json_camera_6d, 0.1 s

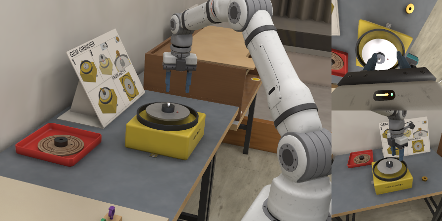R 40 -75 1760, -7 92 38, 100 4 9, 56. Camera 1597, 7 -92 -38
{"arm": {"position": [0.040, -0.075, 1.760], "rotation": [-0.067, -0.381, 0.922, 0.995, 0.038, 0.088], "gripper": 0.056}}

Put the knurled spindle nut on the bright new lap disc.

{"arm": {"position": [0.072, -0.089, 1.802], "rotation": [-0.042, -0.379, 0.925, 0.997, 0.048, 0.064], "gripper": 0.056}}
